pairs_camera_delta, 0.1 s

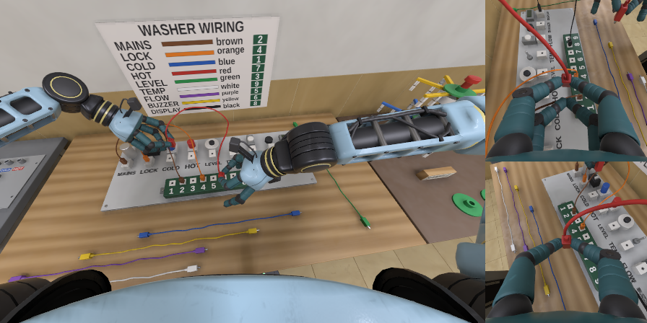R -34 45 418, -66 30 69, 24 -78 57, 8, tips 18 -11 131, 19 13 130, -19 56 133, -19 -59 132. L -232 -55 486, 68 42 60, 1 81 -58, 7, tips 18 12 130, 19 -12 130, -19 -4 130, -19 5 130. Base. Camera 560, 0 -58 -81

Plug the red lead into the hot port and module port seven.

R: position x=+1 y=+0 z=+0 rotation rx=+0.0 ry=-0.1 rz=+0.1 grip=-8 thumb thumb_x=+0 thumb_y=+16 thumb_z=-7 index index_x=+0 index_y=-26 index_z=-14 middle middle_x=+0 middle_y=+0 middle_z=+0 ring ring_x=+0 ring_y=+0 ring_z=+0 | L: position x=+2 y=+0 z=-1 rotation rx=+0.0 ry=-0.1 rz=+0.1 grip=-7 thumb thumb_x=+0 thumb_y=-21 thumb_z=-11 index index_x=+0 index_y=+36 index_z=-25 middle middle_x=+0 middle_y=+33 middle_z=-25 ring ring_x=+0 ring_y=-33 ring_z=-25 | base forward=-15 left=+37 turn_left=+4.6
